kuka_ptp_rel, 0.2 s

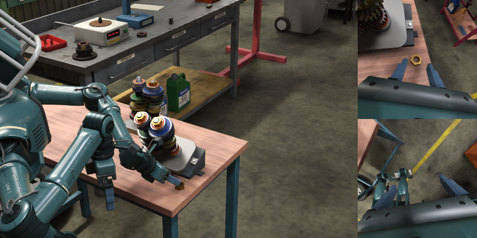R joints 107 88 -79 132 -70 110 -133, 279 -348 224, -1 0 -100, 0 -100 0, 110. L joints 87 -15 -108 69 -131 84 109, 537 -112 54, 68 19 -70, 28 -96 0, 50. Torso joints 336. Base. Camera 150 -1395 985, 27 84 -46, 95 -32 -2

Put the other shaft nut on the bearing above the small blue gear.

L: PTP_REL {A1 -0.27, A2 0.07, A3 -0.19, A4 -0.83, A5 -0.15, A6 -0.69, A7 -0.47}
